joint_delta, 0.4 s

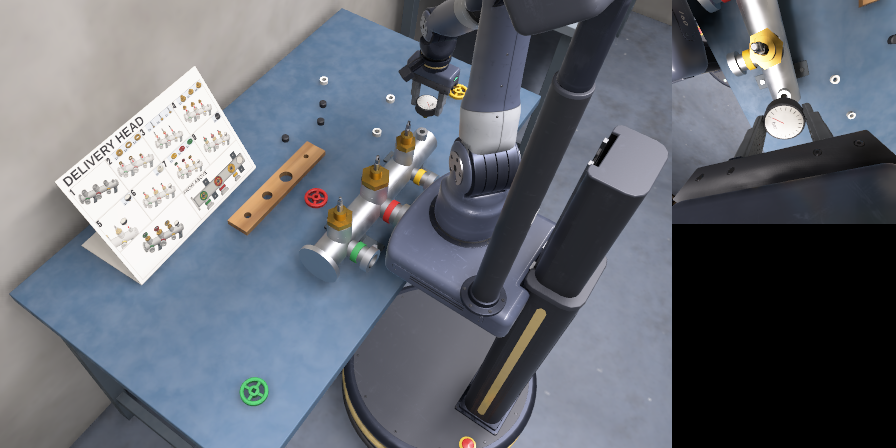R joints 40 17 117 0 46 -131, 287 -192 1009, -1 0 -100, 100 2 -1, 53. Torso joints 578. Base. Camera -166 812 2026, 33 -48 -81, -81 -59 2

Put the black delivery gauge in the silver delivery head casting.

R499513506500481501490 B500500500
